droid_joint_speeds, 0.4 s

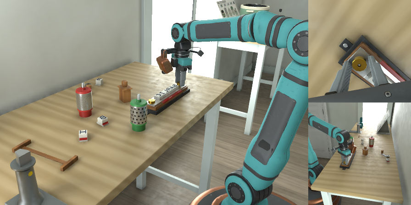R joints 19 -16 118 0 77 -77, 469 -140 48, 1 0 -100, -85 53 -1, 35. Camera -145 943 518, 52 -74 -42, -82 -58 2

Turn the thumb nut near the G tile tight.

[0.00, 0.00, 0.00, -0.01, -0.01, -1.82, 0.68]
